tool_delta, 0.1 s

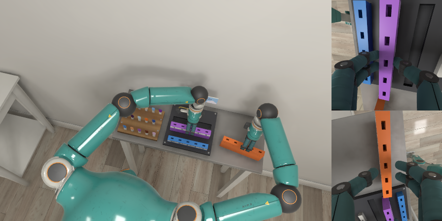R 379 1085 409, -6 99 -13, -38 -14 -91, 29, tips 0 -23 145, 12 23 147, -12 23 146. L 141 1128 496, -5 98 -19, 23 19 95, 20, tips 0 19 145, 12 -18 146, -12 -18 146. Base. Camera 1198, 2 89 46, 100 -2 0

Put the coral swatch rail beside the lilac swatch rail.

R500500500500500500501t500500500i500500500m500500500 L500501504500500500486t500488495i500509497m500509497 B500500500
